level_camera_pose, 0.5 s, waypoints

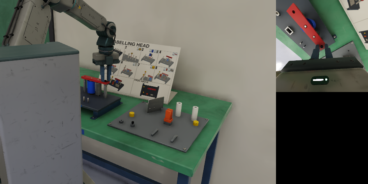R -131 369 1114, 0 100 0, 87 0 49, 18. Base. Camera 497, 2 36 93, 100 -5 0
R467592528500600500587500549018 B500500500

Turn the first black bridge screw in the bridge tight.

R467592528500600500498500600018
